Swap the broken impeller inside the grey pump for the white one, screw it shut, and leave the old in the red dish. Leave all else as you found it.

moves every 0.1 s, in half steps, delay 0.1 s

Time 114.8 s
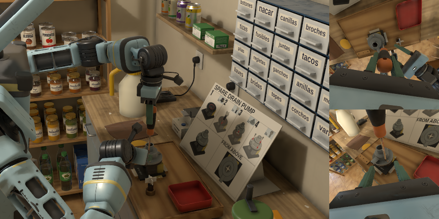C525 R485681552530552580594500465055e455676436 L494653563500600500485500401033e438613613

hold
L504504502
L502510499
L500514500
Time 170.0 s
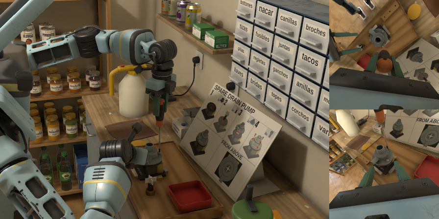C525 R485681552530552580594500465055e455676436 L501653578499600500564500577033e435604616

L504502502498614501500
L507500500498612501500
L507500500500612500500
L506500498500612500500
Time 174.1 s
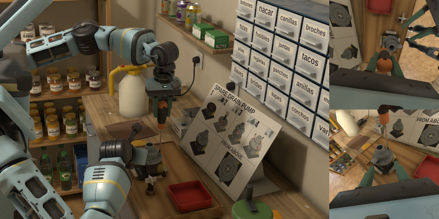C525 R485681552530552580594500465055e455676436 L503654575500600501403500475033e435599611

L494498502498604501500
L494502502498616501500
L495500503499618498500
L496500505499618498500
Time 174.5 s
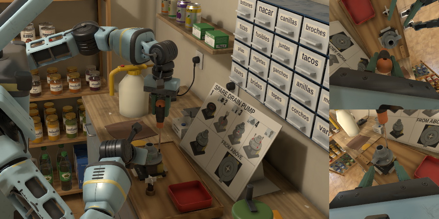C525 R485681552530552580594500465055e455676436 L501653575499600500408499539033e435600613

L496500505498618501500
L497500507498618501500
L500500507498616501500e498504508
L502500506498616501500
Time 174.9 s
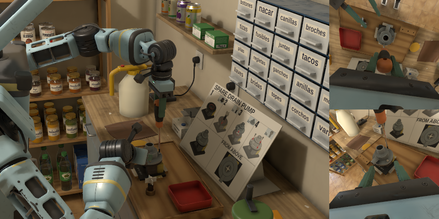C525 R485681552530552580594500465055e455676436 L501653576500600500473500596033e435603616

L502500506500614500500
L503500505499612498500
L505502504497612499500
L505502504498612501500
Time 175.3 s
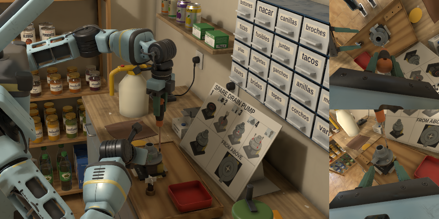C525 R485681552530552580594500465055e455676436 L501653578500600501556499583033e435604617

L507500503500612500500
L507500500500614500500
L506500498498614501500
L505500497498612501500
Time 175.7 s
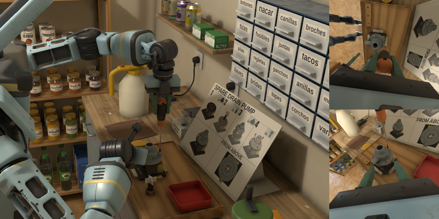C525 R485681552530552580594500465055e455676436 L502653578500600500599500512033e436607616

L503500498500612500500
L505500497500612500500
L504500495498614501500
L501502494498614501500
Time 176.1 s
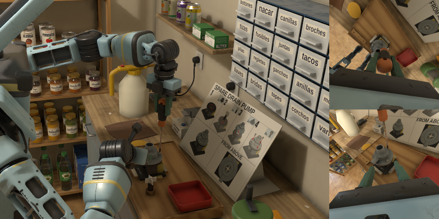C525 R485681552530552580594500465055e455676436 L503653578500600501575501433033e437608614

L501500494500614500500
L500504496500578500500
L501512497500532500500
L500510500
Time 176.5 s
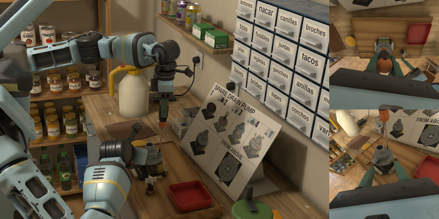C525 R485681552530552580594500465055e455676436 L504653577499600501508501400033e438609613

hold
hold
hold
L499506503500450500500
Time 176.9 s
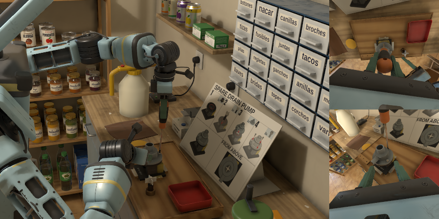C525 R485681552530552580594500465055e455676436 L504654577500600501505501400033e438610613

L499506506500400500500e497492507
L498506508500384500500
L497506507500384500500
L496506505500384500500
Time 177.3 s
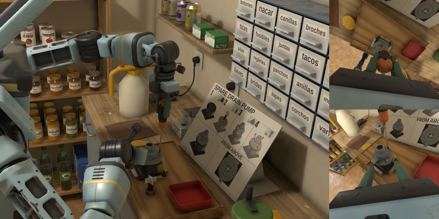C525 R485681552530552580594500465055e455676436 L503654578500600500559500419033e437608614

L495506503501384502500
L495506503501384502500
L494506502500386500500
L493506500502384499500
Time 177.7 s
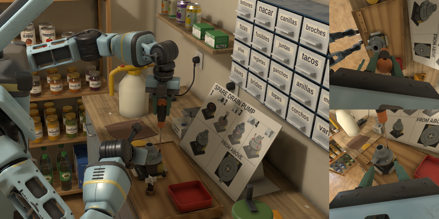C525 R485681552530552580594500465055e455676436 L502654578500600500600500502033e436607616

L493506497503386501500
L496506498501386502500
L495506496500384500500
L495506496502384499500
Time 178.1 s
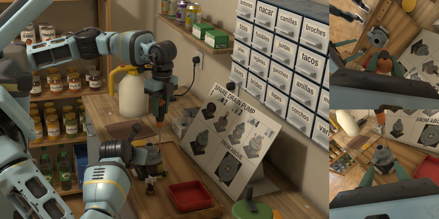C525 R485681552530552580594500465055e455676436 L501654578500600500564500577033e436606617

L497506495503384501500e497488495
L498506494501384502500
L500506493501382502500
L500506493501380502500
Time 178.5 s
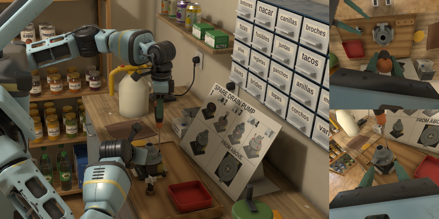C525 R485681552530552580594500465055e455676436 L501654577500600500484500599033e435603616

L503506493502380499500
L504506495502380499500
L507506496500378500500
L508506497500378500500
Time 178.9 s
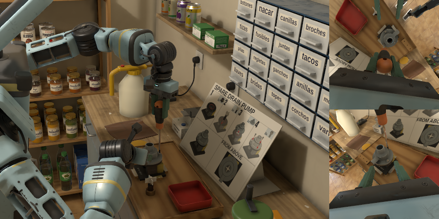C525 R485681552530552580594500465055e455676436 L501654575500600501413500549033e435601614

L508504497501380502500
L506504498501402502500
L503504501500448500500
L500504500500484500500
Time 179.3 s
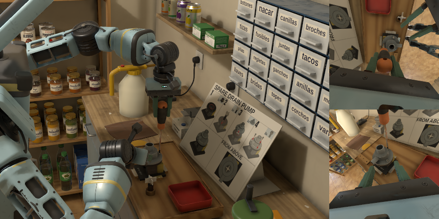C525 R485681552530552580594500465055e455676436 L503654575499600500403500475033e436600611

hold
hold
L500500500
L500496500500502500500
L497488502500518500500
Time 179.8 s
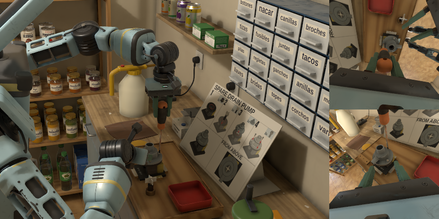C525 R485681552530552580594500465055e455676436 L503654575500600500404500473033e436600611

L496484505500538500500
L494490509500566500500
L491496513498590501500e493498519
L491500515498602501500
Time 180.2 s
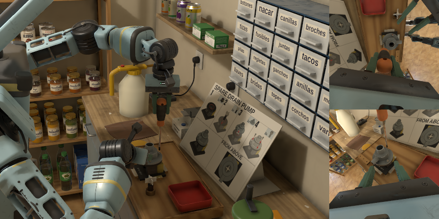C525 R485681552530552580594500465055e455676436 L502651576500600501400500502033e435599613

L491498515498604501500
L491498515498604501500
L491500515497604499500
L492500517497604499500
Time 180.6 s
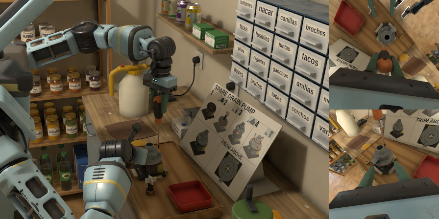C525 R485681552530552580594500465055e455676436 L500651579499600500430499572033e434600617

L492498517500604500500
L491498515500604500500
L493500514500604500500
L491500515498604501500
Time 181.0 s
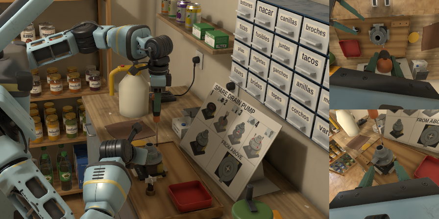C525 R485681552530552580594500465055e455676436 L498651583500600500502500600033e433602622

L490500514498604501500
L489500509497604499500
L489500505500604500500e493502514
L489500502500604500500e495500510
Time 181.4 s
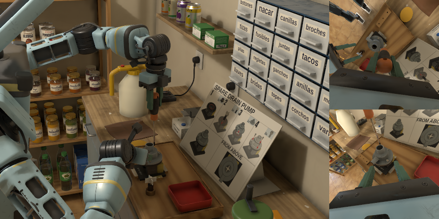C525 R485681552530552580594500465055e455676436 L496651586500600500573500569033e431604627

L490500499500604500500e497504509
L489502498498604501500e498510508
L488502493498604501500e499510506
L490502492500604500500e499508503
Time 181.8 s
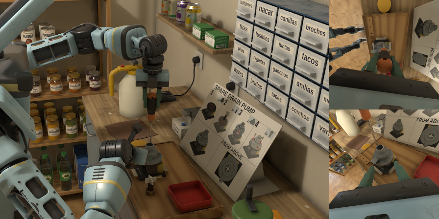C525 R485681552530552580594500465055e455676436 L493651586500600500600500497033e431605629

L492504491500604500500e499508503
L491502489498604501500
L491502489498604501500
L491502489500604500500
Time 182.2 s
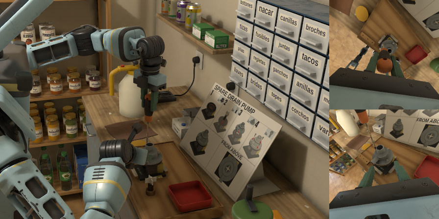C525 R485681552530552580594500465055e455676436 L491652584500600500568500427033e431607629

L489502490500600500500
L489500490500582500500
L493500493500558500500
L498500497500532500500
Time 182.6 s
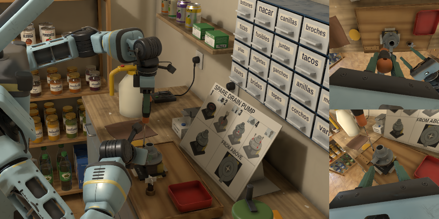C525 R485681552530552580594500465055e455676436 L489652581500600500502500400033e431609630

hold
L500500500
hold
hold
hold
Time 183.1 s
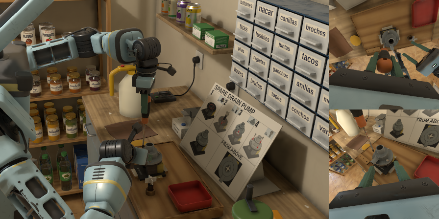C525 R485681552530552580594500465055e455676436 L489652581500600500488500401033e431609630

hold
L504506500
L506512498
L505516497
L502514499
L500510500
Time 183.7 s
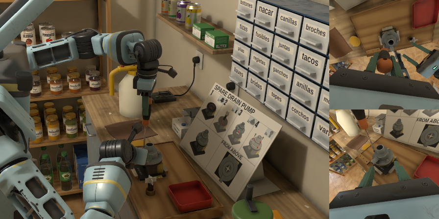C525 R485681552530552580594500465055e455676436 L490654581500600500488500401033e432611629

hold
hold
hold
L500508504500450500500
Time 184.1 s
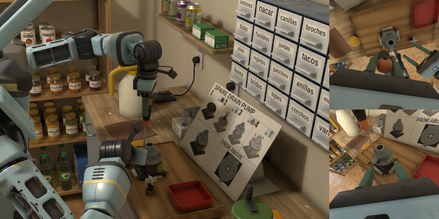C525 R485681552530552580594500465055e455676436 L489655581500600501489501401033e432611629

L500508507500400500500
L500506507500384500500e494490509
L497504507500382500500
L496504505500382500500
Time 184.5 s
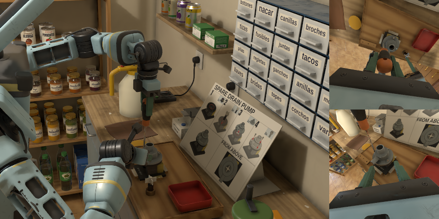C525 R485682552529552580594500465055e455676436 L489655582500600500555500416033e431610630

L495504503500386500500
L494504502500386500500
L494504502500386500500
L493504500500386500500
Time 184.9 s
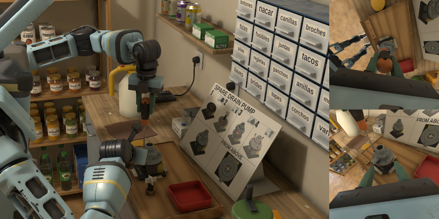C525 R485681552530552580594500465055e455676436 L488655583500600500597500477033e430608631

L494504499500386500500
L493504497500386500500e494486502
L495504496500386500500
L494504494502388499500
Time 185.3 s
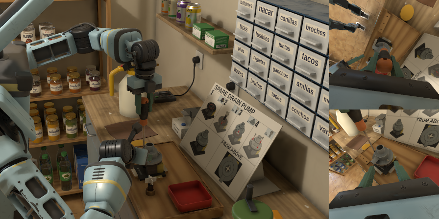C525 R485681552530552580594500465055e455676436 L487655583500600500581500558033e429605632

L496504493502386499500
L498504494500386500500
L500504493500386500500
L502504492500386500500
